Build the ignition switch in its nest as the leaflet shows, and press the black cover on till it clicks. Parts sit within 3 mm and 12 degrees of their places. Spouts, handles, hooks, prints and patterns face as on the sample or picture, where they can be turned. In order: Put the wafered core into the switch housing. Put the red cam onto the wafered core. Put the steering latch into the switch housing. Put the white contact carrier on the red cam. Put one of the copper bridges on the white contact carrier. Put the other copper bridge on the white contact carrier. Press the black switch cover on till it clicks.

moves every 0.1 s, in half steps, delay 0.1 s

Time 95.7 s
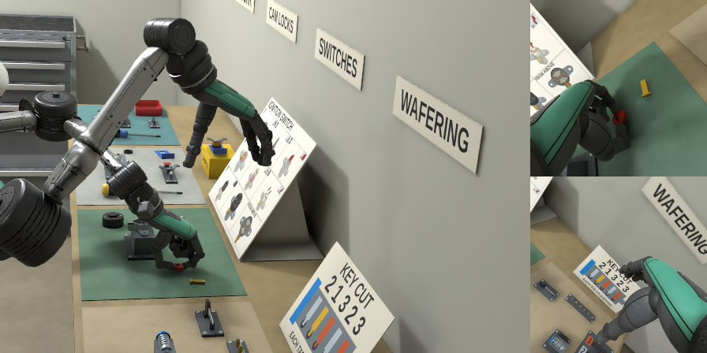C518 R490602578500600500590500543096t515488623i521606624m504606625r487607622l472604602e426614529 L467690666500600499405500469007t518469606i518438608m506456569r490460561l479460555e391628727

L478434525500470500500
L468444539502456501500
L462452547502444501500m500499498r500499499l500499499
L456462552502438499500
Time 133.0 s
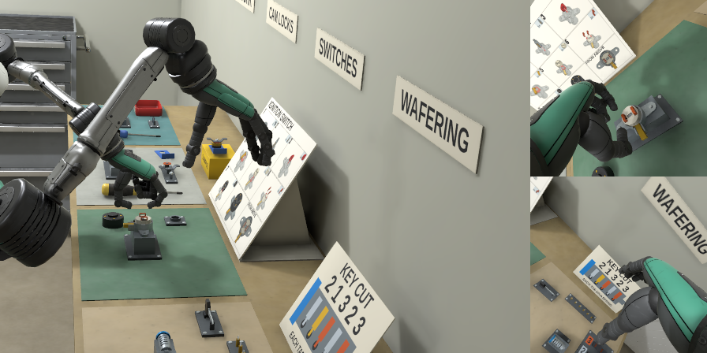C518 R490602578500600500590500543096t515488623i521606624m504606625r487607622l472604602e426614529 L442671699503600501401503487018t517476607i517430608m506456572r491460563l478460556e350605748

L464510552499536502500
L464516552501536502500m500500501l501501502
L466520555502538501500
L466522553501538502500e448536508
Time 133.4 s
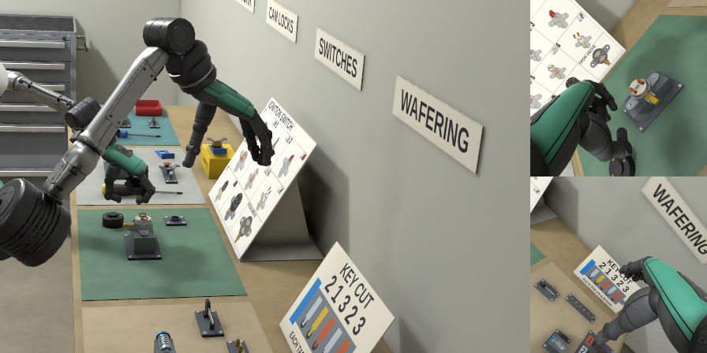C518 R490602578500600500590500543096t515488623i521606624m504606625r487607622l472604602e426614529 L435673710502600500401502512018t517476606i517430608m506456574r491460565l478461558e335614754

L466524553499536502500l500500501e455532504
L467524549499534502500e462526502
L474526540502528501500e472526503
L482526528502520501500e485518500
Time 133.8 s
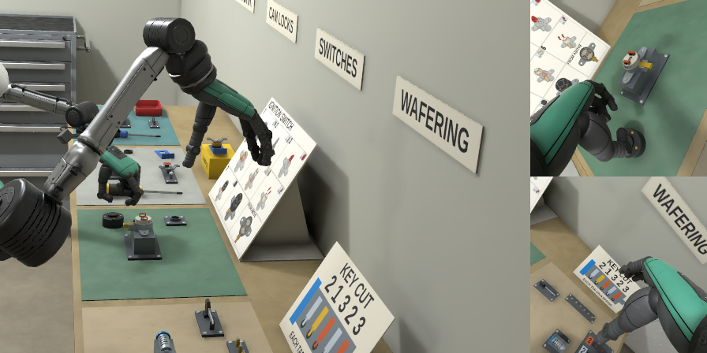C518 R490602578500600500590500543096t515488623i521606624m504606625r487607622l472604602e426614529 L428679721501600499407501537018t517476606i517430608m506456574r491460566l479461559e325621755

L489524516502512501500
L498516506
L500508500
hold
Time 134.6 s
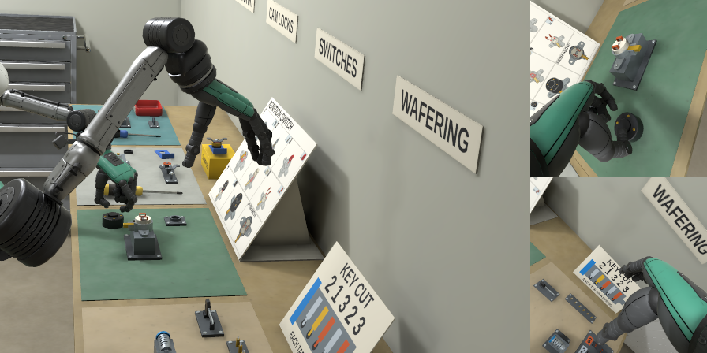C518 R490602578500600500590500543096t515488623i521606624m504606625r487607622l472604602e426615529 L425684725500600501411500546018t517476606i517430608m506456574r491460566l479461560e323624755

L496516507
L496520507
L498518506498498499500t500497500i500503500
L499514502t500495500i500505500e500510500
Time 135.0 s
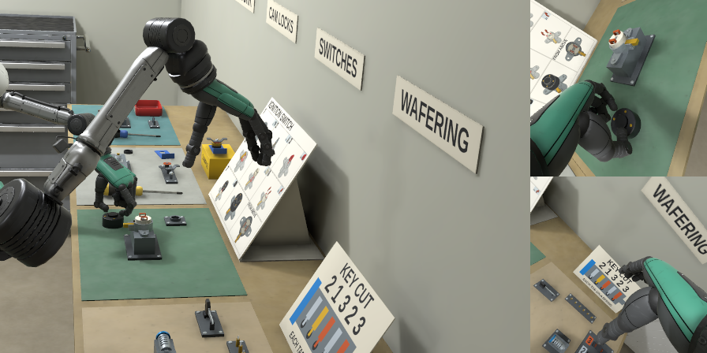C518 R490602578500600500590500543096t515488623i521606624m504606625r487607622l472604602e426615529 L425687726499600500411499546018t517476606i517430608m506456574r491460566l479461560e323625756

L500510500i500505500e502508499
Li500505500e501506498
Lt500502500i501505500
Li501505500
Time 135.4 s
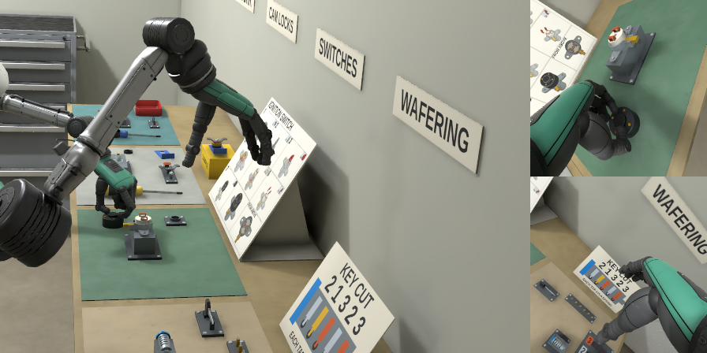C518 R490602578500600500590500543096t515488623i521606624m504606625r487607622l472604602e426615529 L425688726500600500411500545012t517473606i518436607m506456574r491460566l479461560e323626756

Li501504500
Li500504501
Lt500498500i499500500m500500499
Lt501495499i500501499m500500497r500500498l500500497
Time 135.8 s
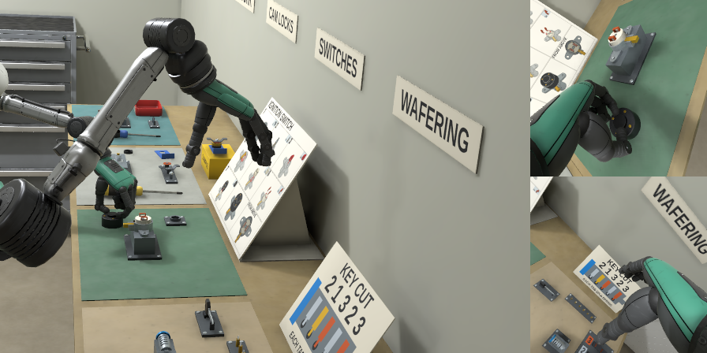C518 R490602578500600500590500543096t515488623i521606624m504606625r487607622l472604602e426615529 L425688726500600500411500545012t517476606i518440608m506456574r491460566l479461560e323626756

Lr500500497l501500497
Lt500496499i500503499m500500497
Lm500500497r500500497l501499497
L498496499
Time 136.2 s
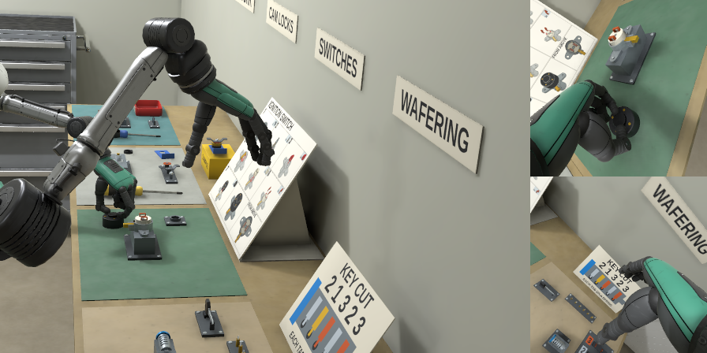C518 R490602578500600500590500543096t515488623i521606624m504606625r487607622l472604602e426615529 L425688726500600500411500545010t518472606i518437607m506456571r491460563l479461557e323626756

L498486501m500500497r499500497l500500498
L500468500i501505498m500500497r499500497l500500498
L501454498
L501446496502498501500m500500497r500499498l500499498
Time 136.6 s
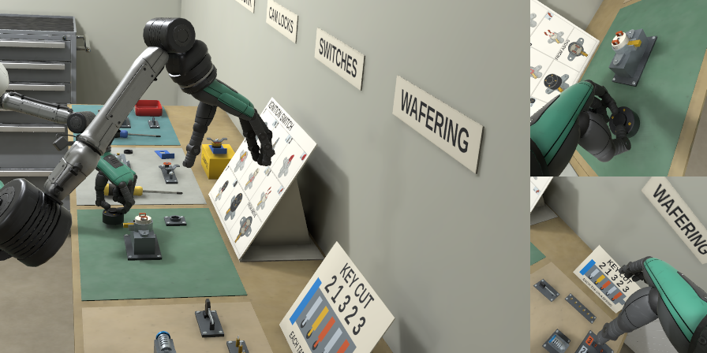C518 R490602578500600500590500543096t515488623i521606624m504606625r487607622l472604602e426615529 L425684726500600499411500545010t518471607i518437608m506456567r490460559l479460554e322626756

L504444493501496502500
L514444479499488502500
L525446463500478500500m500499499r500498499l500499500
L533452449500468500500
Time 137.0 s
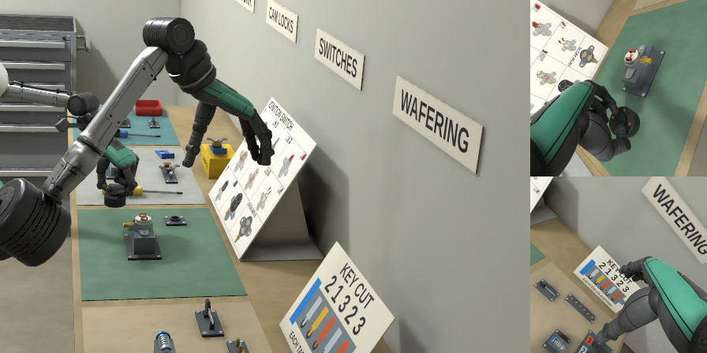C518 R490602578500600500590500543096t515488623i521606624m504606625r487607622l472604602e426614529 L427673724499600500408499540010t518471607i518437608m507456565r490459558l479459552e323623755

L540456441500462500500e550450493
L543462437500460500500e560442488
L543468437501458498500e566440481
L543478437500458500500
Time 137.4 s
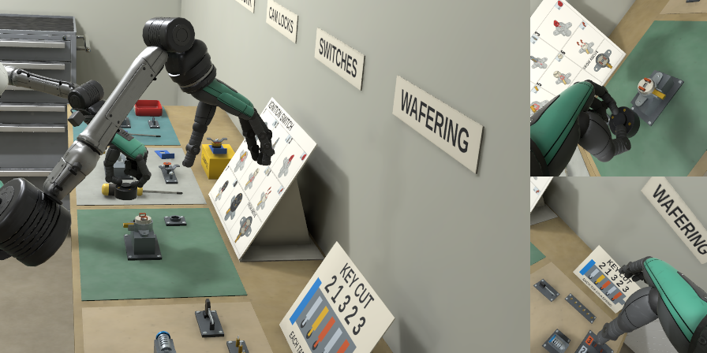C518 R490602578500600500590500543096t515488623i521606624m504606625r487607622l472604602e426614529 L435664711499600500401499514010t518471607i518437608m506455564r490458557l478459552e333614754

L543486437500460500500
L539498442501462498500
L533510449501466498500
L524516465500476500500
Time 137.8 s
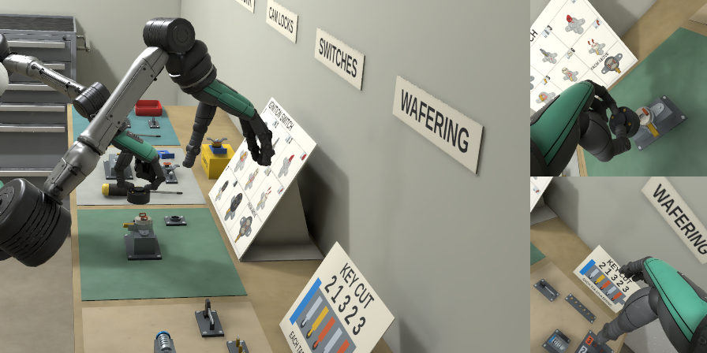C518 R490602578500600500590500543096t515488623i521606624m504606625r487607622l472604602e426614529 L444662699500600500401500487010t518471607i518437608m506455564r490458557l478459552e349603748

L514518481500486500500e532488482
L504518493e515496492
L501514498e504500499
hold
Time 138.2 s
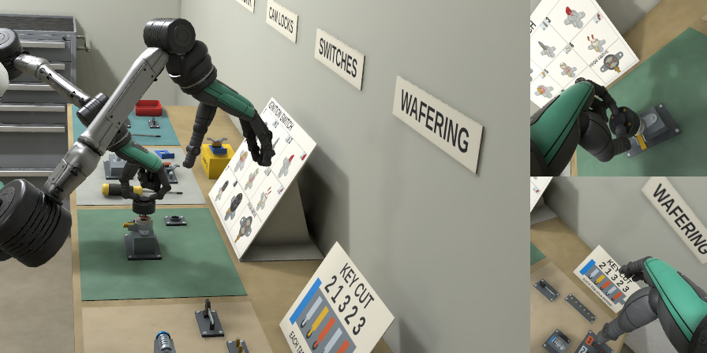C518 R490602578500600500590500543096t515488623i521606624m504606625r487607622l472604602e426615529 L446666695500600500402500478010t518471607i518437608m506455564r490458557l478459552e357600744

hold
hold
L498508501497500497500
L496516501493500494500
L496520501
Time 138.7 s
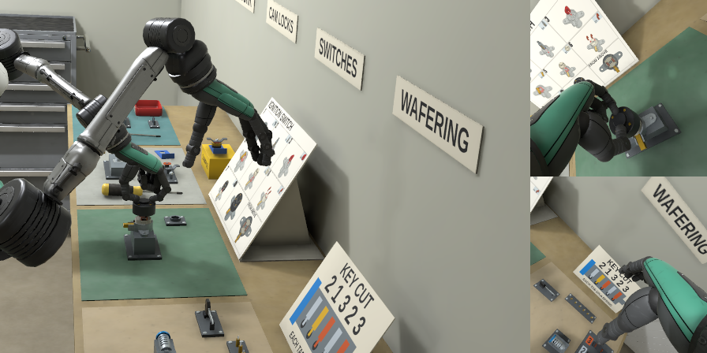C518 R490602578500600500590500543096t515488623i521606624m504606625r487607622l472604602e426614529 L446667695500600500402500478010t518471607i518437608m506455564r490458557l478459552e357601744

L498520501
L500520500
L500518500
L500516500
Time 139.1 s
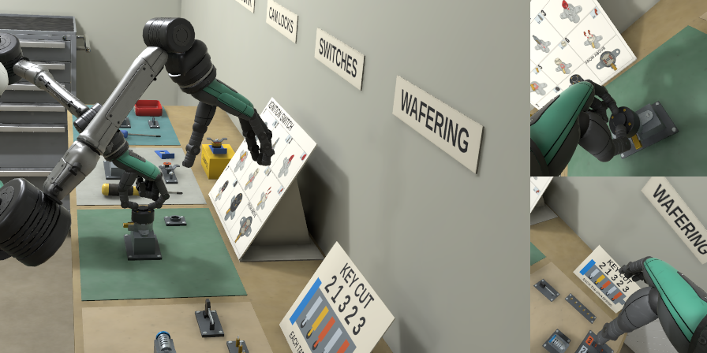C518 R490602578500600500590500543096t515488623i521606624m504606625r487607622l472604602e426614529 L446671695502600497402502478010t518471607i518437608m506455564r490458557l478459552e356604746

L500518500
L500522500
L500526500t499499499i501506498
L500528500
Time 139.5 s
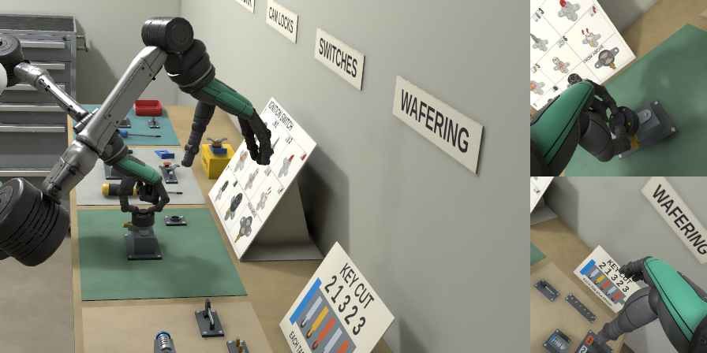C518 R490602578500600500590500543096t515488623i521606624m504606625r487607622l472604602e426614529 L446673695503600497402503478010t517471606i518437607m506455564r490458557l478459552e357605746

L500530500499498502500
L500530500
L500528500499500502500
L500522500e505500497
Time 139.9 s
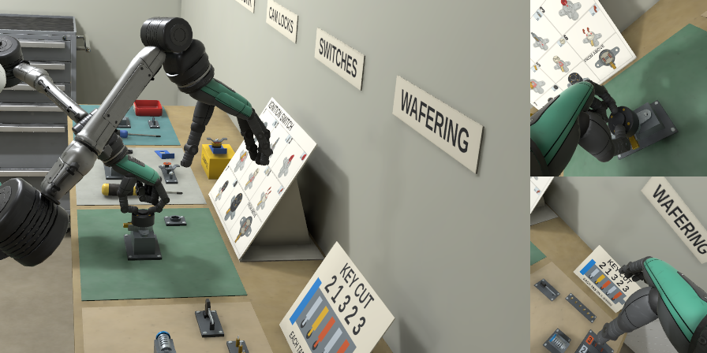C518 R489602578500600500590500543096t515488623i521606624m504606625r487607622l472604602e426614529 L446674695504600497403503477010t517471605i518437607m506455564r490458557l478459552e357605746

L500514500
L500506500
L500498500
L500494500
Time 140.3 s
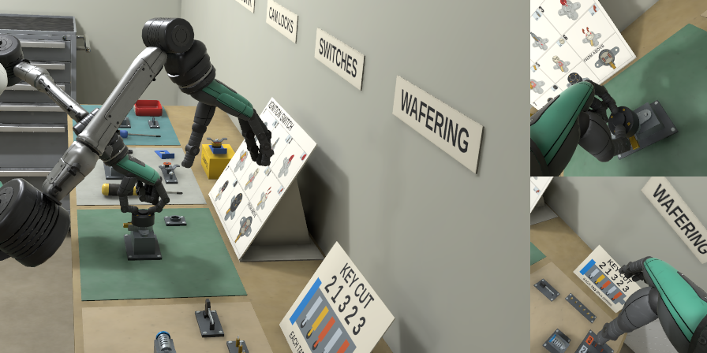C518 R490602578500600500590500543096t515488623i521606624m504606625r487607622l472604602e426615529 L446673695503600497403502477010t517472605i518437607m506455564r490458557l478459552e357604746

L500490500t501498499i501505498
hold
hold
hold
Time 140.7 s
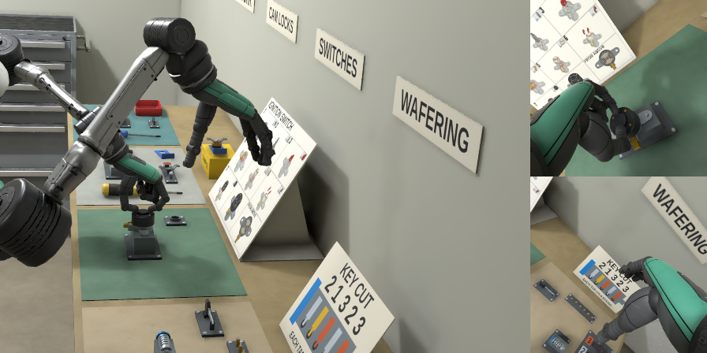C518 R490602578500600500590500543096t515488623i521606624m504606625r487607622l472604602e426614529 L446672695503600497403502477010t518472607i518438608m506455564r490458557l478459552e357604746

hold
Lt500499499i500502499
L500494500t499500500i500501500
Lt500501500i500499500
Lt500502500i500498500
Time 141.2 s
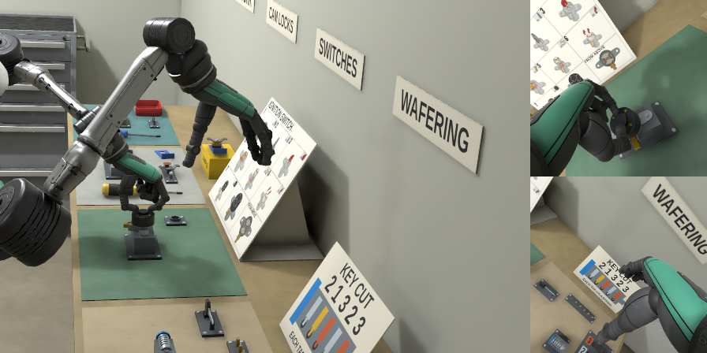C518 R490602578500600500590500543096t515488623i521606624m504606625r487607622l472604602e426614529 L446672695503600497403502477010t518472607i518438608m506455564r490458557l478459552e356604746

L498500499t499506500i499492500m500501504r500501502l500500502
L498498499t500501500i500496500m500500506r500501504l500500503
L498492499t499505500i499493500m500500506l500502505
L500482500t499506500i499492500m500500506l500501503
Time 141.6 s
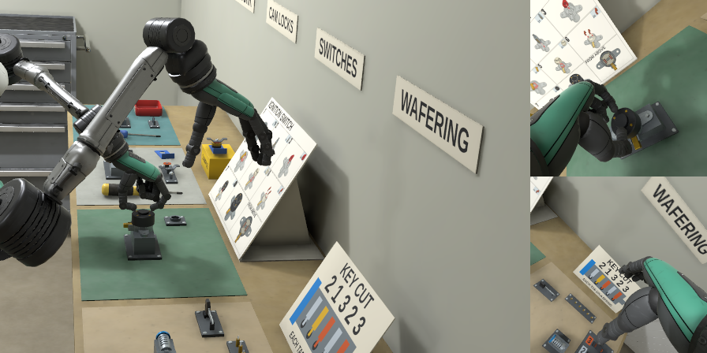C518 R490602578500600500590500543096t515488623i521606624m504606625r487607622l472604602e426614529 L446671695503600497403502477016t517476607i518433608m506456566r490458558l478459553e356604746

L500466500r500500502
L498450499t500501500i500499500m500501503r500500502l500500502e487480494
L488434497t499504500i499496499e479474494
L481424495t499509508i499491508r500500502e474476495
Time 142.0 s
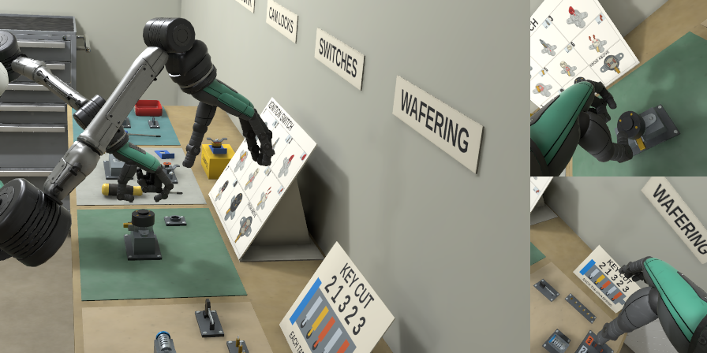C518 R490602578500600500590500543096t515488623i521606624m504606625r487607622l472604602e426614529 L446665695503600497403502477025t516481607i517425608m506456573r490459562l478460557e355601745

L475428493t499513514i498485516r500500502l501500501e471480498
L475440493t499512516i499488516l501501501
L480456496t501507509i500494508r500500502
L488474499t502503504r500501501
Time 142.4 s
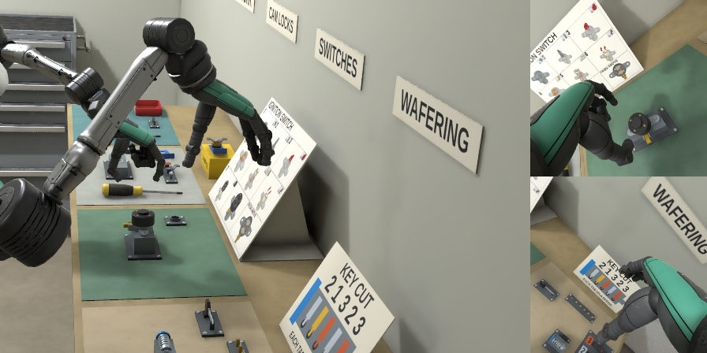C518 R490602578500600500590500543096t515488623i521606624m504606625r487607622l472604602e426614529 L441651694503600497403502477045t515493620i515411623m506457574r490459565l479460559e349597745

L494488498t501501501
hold
Lt499501500
Lt499501500
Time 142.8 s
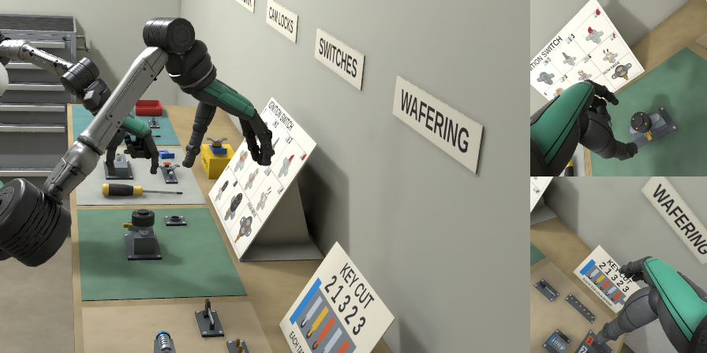C518 R490602578500600500590500543096t515488623i521606624m504606625r487607622l472604602e426614529 L440647693503600497403502477048t516497624i515410625m506457574r490460566l479461560e348596745

hold
hold
hold
hold
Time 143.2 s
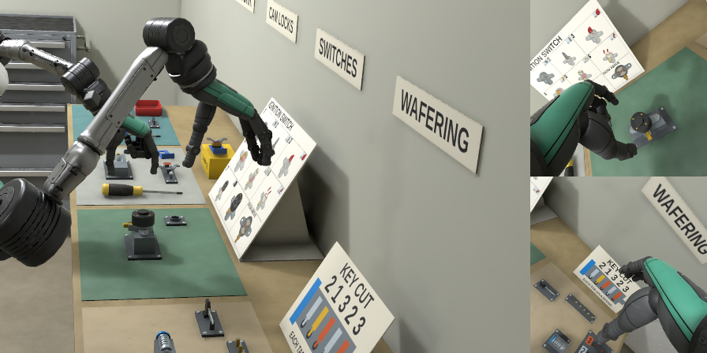C518 R490602578500600500590500543096t515488623i521606624m504606625r487607622l472604602e426614529 L440647693503600497403502477049t515497624i515410625m506457574r490460566l479461560e348596745

hold
hold
hold
hold
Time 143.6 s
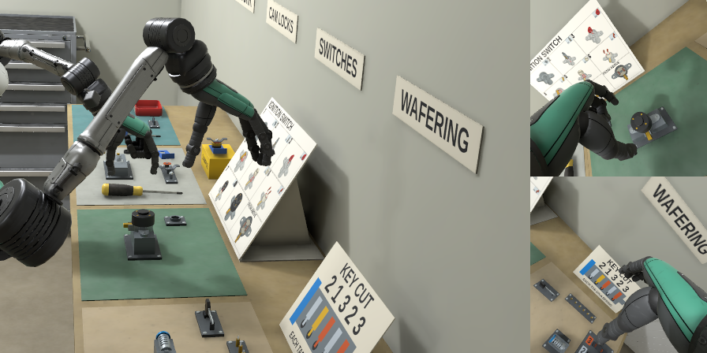C518 R490602578500600500590500543096t515488623i521606624m504606625r487607622l472604602e426614529 L440647693503600497403502477049t515497624i515410625m506457574r490460566l479461560e348596745

done
